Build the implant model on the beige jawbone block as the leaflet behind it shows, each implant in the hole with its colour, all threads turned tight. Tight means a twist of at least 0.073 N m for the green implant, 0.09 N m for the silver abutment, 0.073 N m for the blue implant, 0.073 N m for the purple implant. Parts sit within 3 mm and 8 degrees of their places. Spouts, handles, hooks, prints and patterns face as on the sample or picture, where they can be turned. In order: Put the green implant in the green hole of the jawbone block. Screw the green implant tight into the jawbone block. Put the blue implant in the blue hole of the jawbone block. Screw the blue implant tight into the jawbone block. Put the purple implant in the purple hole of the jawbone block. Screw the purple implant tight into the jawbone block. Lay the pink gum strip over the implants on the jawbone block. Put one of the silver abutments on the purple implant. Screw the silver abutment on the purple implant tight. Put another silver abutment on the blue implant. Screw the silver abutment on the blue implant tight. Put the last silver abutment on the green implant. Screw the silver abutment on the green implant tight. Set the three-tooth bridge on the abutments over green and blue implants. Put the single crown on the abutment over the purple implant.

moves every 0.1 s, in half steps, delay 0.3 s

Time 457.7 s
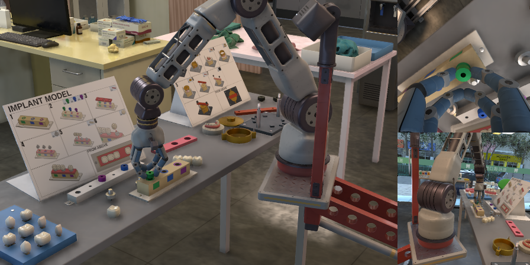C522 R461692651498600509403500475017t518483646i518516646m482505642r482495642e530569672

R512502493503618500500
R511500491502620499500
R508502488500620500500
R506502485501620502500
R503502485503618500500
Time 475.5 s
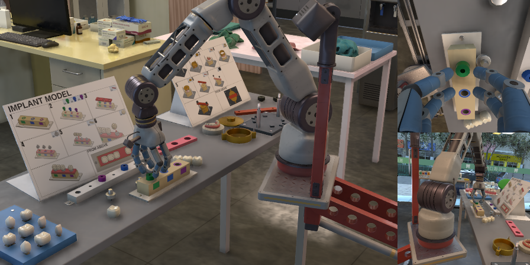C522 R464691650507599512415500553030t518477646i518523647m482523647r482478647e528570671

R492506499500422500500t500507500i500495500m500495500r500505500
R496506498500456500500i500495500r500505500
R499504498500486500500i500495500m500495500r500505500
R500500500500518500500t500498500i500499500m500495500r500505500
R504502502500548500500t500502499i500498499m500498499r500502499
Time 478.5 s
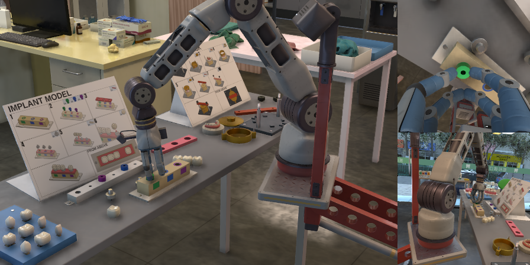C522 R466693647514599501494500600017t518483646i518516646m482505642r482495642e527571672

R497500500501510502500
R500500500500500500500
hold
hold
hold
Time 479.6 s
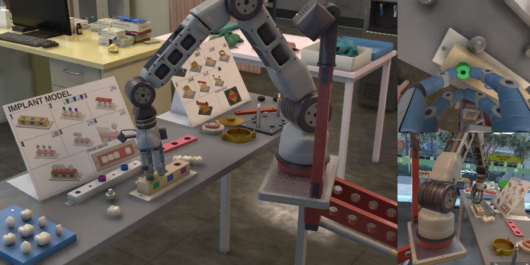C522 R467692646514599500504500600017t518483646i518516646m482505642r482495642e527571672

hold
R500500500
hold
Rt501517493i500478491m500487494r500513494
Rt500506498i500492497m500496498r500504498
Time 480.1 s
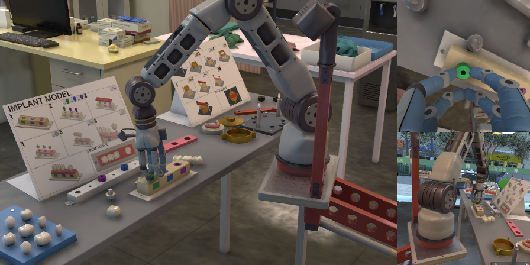C522 R466693646514599498517500599017t517483646i518516646m482505642r482495642e527571672

R500500500t500499500i500500501m500501500r500499500
R500498500i500501500
Rt501499500
Ri500501500m500501500r500499500
R500498500t500498500i500502500m500502500r500498500
R500492500t501495499i500505499m500509501r500491501
R498482501500498500500t501499499i500501499m500507502r500493502
R495474509498486501500t501497500i500504500m500510503r500489503
R488470520498470504500t500497501i500504501m500510503r500490503
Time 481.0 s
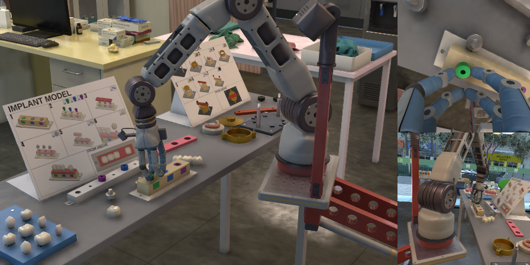C522 R466692646514599498517500598023t517480647i518519647m482508643r482492643e527571673

R476478537497444505500t500498501i500503501m500509502r500491502
R463490553498420507500t500499500i500502500r500494501
R454504565499402506500
R449508568499392506500
R444510568501388504500
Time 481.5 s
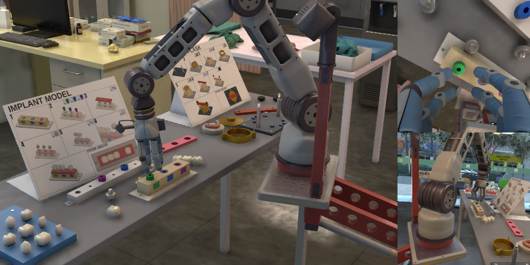C522 R464686650512599499495501600033t518475647i518524647m482521646r482479646e529569675

R441510567502388503500m500501500
R440512563504390499500
R441510557506394498500r500499500
R451516544506412498500
R465520530506434498500
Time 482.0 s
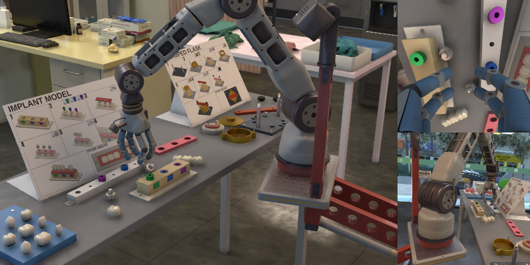C522 R450688668504600508416499554033t518475647i518525646m482524646r482476646e524572680

R479520519504462499500
R491514507503482500500
R498508501
R502504499
hold
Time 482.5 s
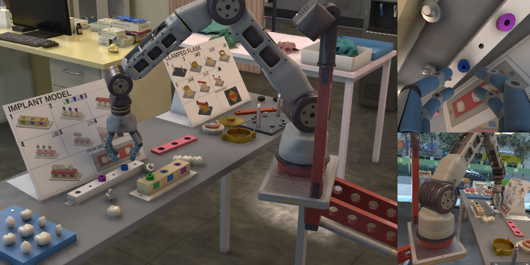C522 R439692679499599513401501489033t518475647i518525646m482525646r482475646e517576682

hold
R500504500
R500510500
R501518502498498501500
R503522500t500502500i500499500m500499500r500501500
R500520500t500505500i500495500m500495500r500505500
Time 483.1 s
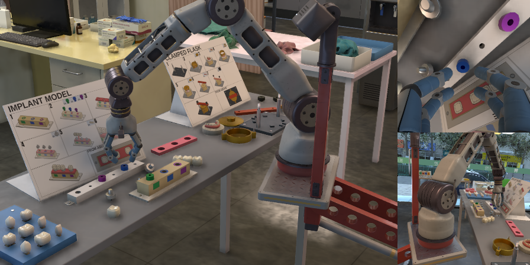C522 R439693679498599514401500486033t518475647i518525646m482525646r482475646e516577682

R500514500t500508500i500492500m500492500r500508500
R500508500t500505500i500490500m500490500r500510500
Rt500505500i500495500m500496500r500505500
Rt501500500i500501500m500496500r500505500
Rt500505498i500494498m500495498r500505498
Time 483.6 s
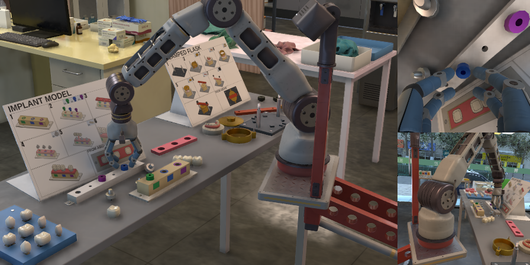C522 R439698679498599513401500485025t518480647i518521646m482521646r482479646e515578682

R500500500t500513494i500481492m500484493r500515493
Rt500520491i500471486m500476487r500524487
R500498500t500520491i500470485m500478488r500522488
Rt500520491m500483491r500517491
R500494500m500484492r500516492
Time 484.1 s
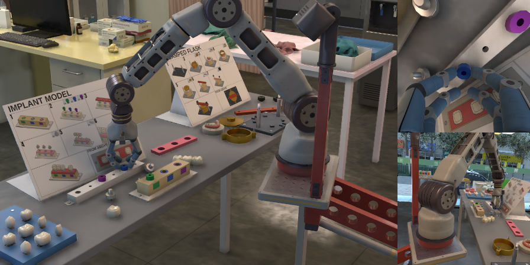C522 R439698679498599513401500485019t518483646i518518646m482511644r482489644e514578682

R500488500i500471486
R500480500
R500472500
R500466500
R500462500
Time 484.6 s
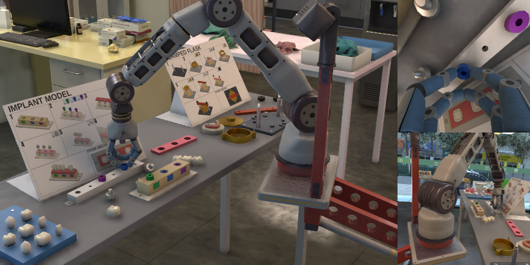C522 R439697679498599513401500485017t518484646i518517646m482505642r482495642e515578682

R502464499500496500500
R505466496499486498500
R514474489498466497500
R525482483496446495500
R536490474495424497500
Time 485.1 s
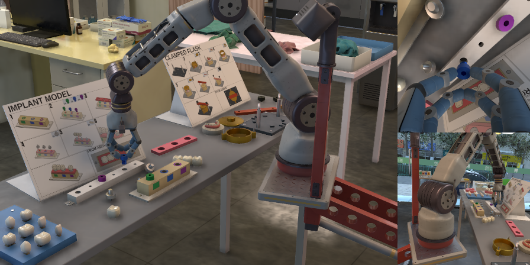C522 R439688679497599513401500484017t518484646i518517646m482505642r482495642e519574683

R544498468495406497500
R550500463495398497500
R553500461496396498500
R554500459496394501500
R557500460497394502500
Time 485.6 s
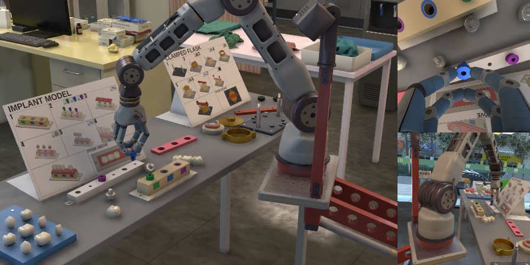C522 R446684673494600508424501435017t518484646i518517646m482505642r482495642e527569683

R559502461498398504500
R557504462499408506500
R545508470499428506500
R532510479499448506500
R515512490500472503500
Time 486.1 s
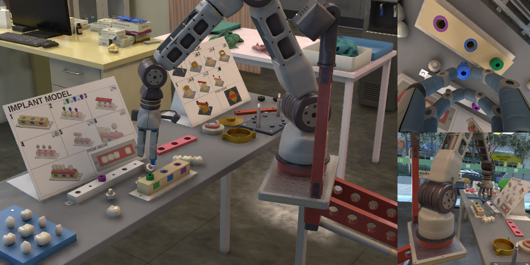C522 R460685662490599498507499400017t518484646i518517646m482505642r482495642e539563682

R506510495500488500500
hold
hold
hold
R501502502
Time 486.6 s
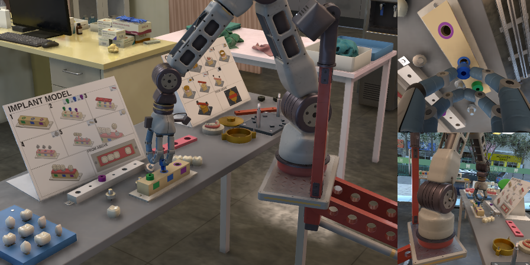C522 R467687657488599494546500411017t518484646i518517646m482505642r482495642e542561681

hold
R501506502
R500510500
R500512500
R500512500
R500510500
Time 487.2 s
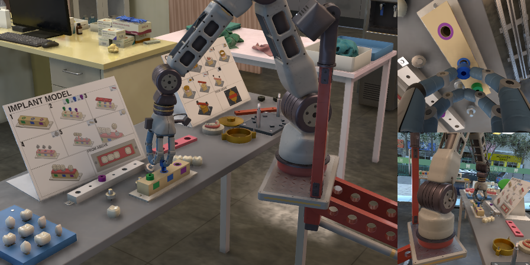C522 R468688657488599494547500412017t518484646i518517646m482505642r482495642e542562681

R500508500500502500500
R498504501500512500500
R498502504500528500500
R498502507500556500500
R497502510500582500500
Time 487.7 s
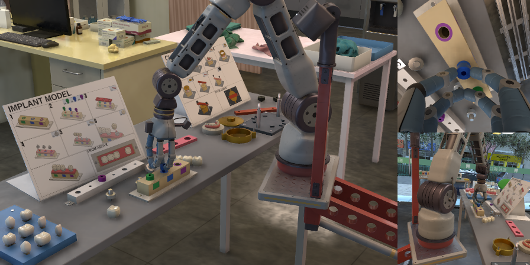C522 R468691657488599494546500411017t518484646i518517646m482505642r482495642e540562681

R497502512501596502500
R501502514501602502500
R503502513500606500500
R506502513500610500500
R507502512501614502500
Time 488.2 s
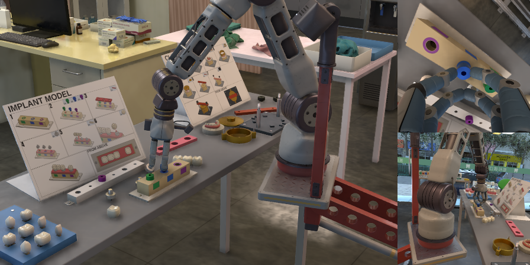C522 R467691660486599501493500400017t518484646i518517646m482505642r482495642e541562680

R509500511501614502500
R512500508500614500500
R512500506500614500500
R512500503502614499500i501471486
R513500500502614499500i501471486
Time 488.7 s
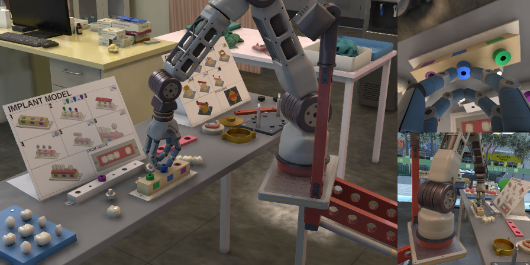C522 R470691663493599512413500451017t519484646i518517646m482505642r482495642e539563678

R513500497500614500500i501471486
R513500494500616500500i501472486
R511500491500616500500i501472486
R508500488500614500500i501472486
R506500488500614500500i502472486
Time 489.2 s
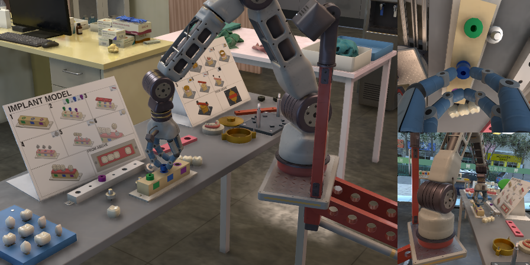C522 R474691663507599512412500548017t519483646i518516646m482505642r482495642e536565678

R503500488502614499500i502471486
R500500487502614499500i502472486
R497502487500614500500i502472486
R494500487500614500500i502472486
R493500488500614500500i502472486
